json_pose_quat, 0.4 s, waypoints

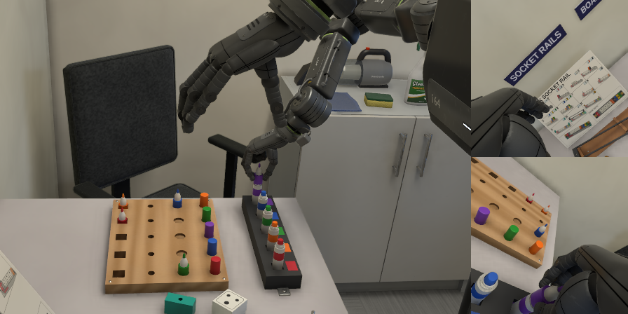R 366 -331 101, 0 0 -100, 96 -27 0, 15, tips 12 26 104, 20 53 105, 5 54 105, -8 36 47, -19 35 43. L 529 265 486, 0 0 -100, -100 0 0, 81, tips 13 10 103, 18 -89 104, 3 -90 105, -11 -90 102, -24 -88 86. Base. Camera 621 836 720, -15 -89 -43, -99 13 7
{"right": {"position": [0.366, -0.331, 0.101], "rotation": [0.002, -0.798, -0.602, -0.001], "gripper": 0.015, "thumb": [0.012, 0.026, 0.104], "index": [0.020, 0.053, 0.105], "middle": [0.005, 0.054, 0.105], "ring": [-0.008, 0.036, 0.047], "little": [-0.019, 0.035, 0.043]}, "left": {"position": [0.529, 0.265, 0.486], "rotation": [0.001, 0.707, -0.707, -0.001], "gripper": 0.081, "thumb": [0.013, 0.010, 0.103], "index": [0.018, -0.089, 0.104], "middle": [0.003, -0.090, 0.105], "ring": [-0.011, -0.090, 0.102], "little": [-0.024, -0.088, 0.086]}, "base": [0.000, 0.000, 0.000]}

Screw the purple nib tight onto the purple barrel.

{"right": {"rotation": [0.000, -0.714, -0.700, 0.002], "gripper": 0.022, "thumb": [0.012, 0.022, 0.104], "index": [0.020, 0.058, 0.105], "middle": [0.005, 0.058, 0.105], "ring": [-0.008, 0.034, 0.048], "little": [-0.018, 0.034, 0.044]}, "left": {"rotation": [0.000, 0.707, -0.707, 0.000]}}
